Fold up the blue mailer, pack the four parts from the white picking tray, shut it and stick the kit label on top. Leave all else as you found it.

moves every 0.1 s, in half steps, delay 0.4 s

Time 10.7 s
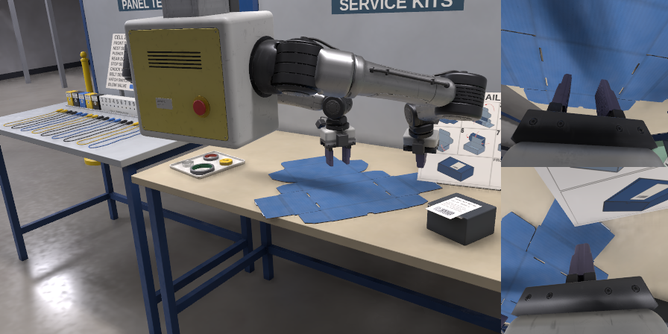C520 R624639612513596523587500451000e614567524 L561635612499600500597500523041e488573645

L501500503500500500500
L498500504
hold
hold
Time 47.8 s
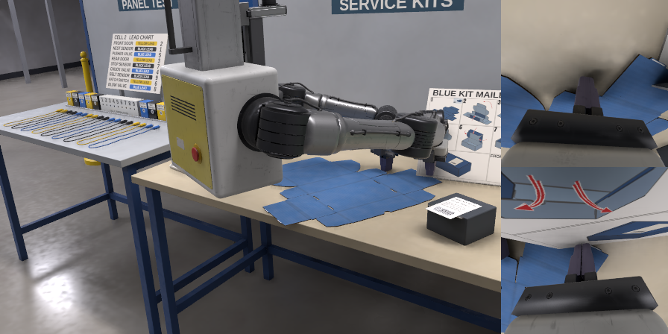C520 R636649625512597522588500452000e594592542 L607654649503600504561501421000e527590662

R489500506 L422502570497512503500
R488500508500502500500 L422504570497512503500
R489500506 L423506568498512504500
R489500506 L423506568498512504500
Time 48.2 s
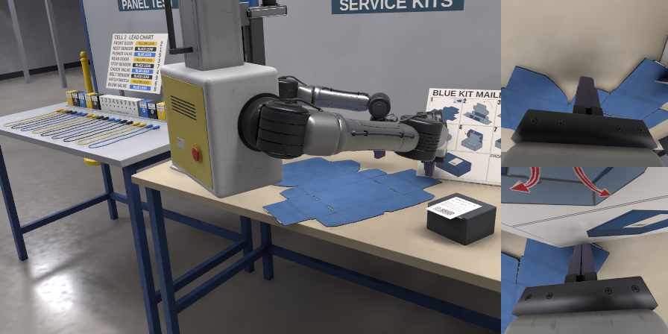C520 R635649624514596524587500450000e596593539 L601645661503600503559501419000e520586670

R490500507 L424506567497512503500
R492500507 L427506564497512503500e433492531
R497500507 L441504552499508502500
R501500507 L460502535499506502500
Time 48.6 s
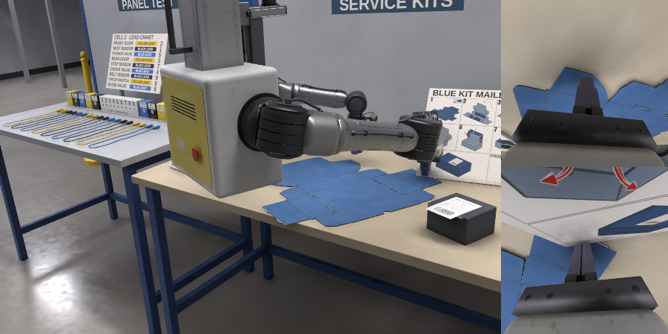C520 R632649626514596524586500449000e596593539 L584646676501600501551500414000e504584683

L482502516
R503500499 L496500505
hold
L500500500
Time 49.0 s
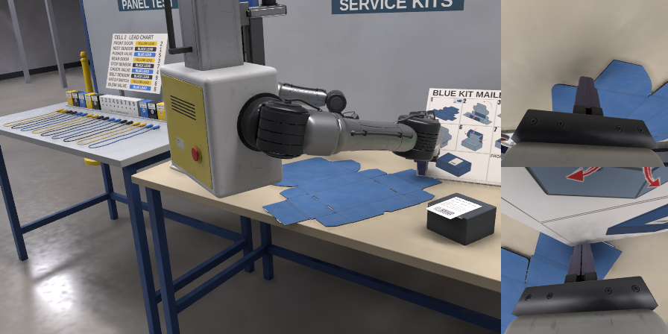C520 R631649627514596524586500449000e595593540 L569647690500600499544500410000e489583689

L500504500
L499522502
L499540502500502500500
L498540499
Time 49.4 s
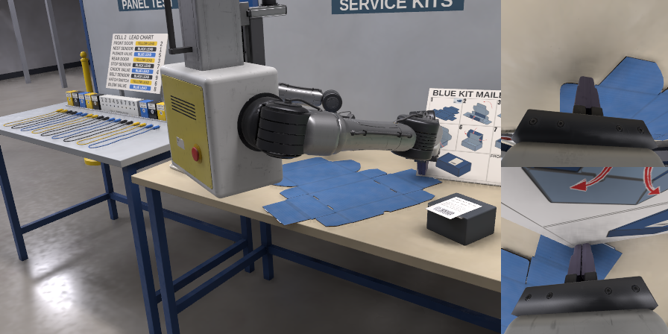C520 R631649628514596524586500449000e595593541 L567647692499600499542500409000e487583690

L496528498
L493514497
L491504496
L489500495500498500500
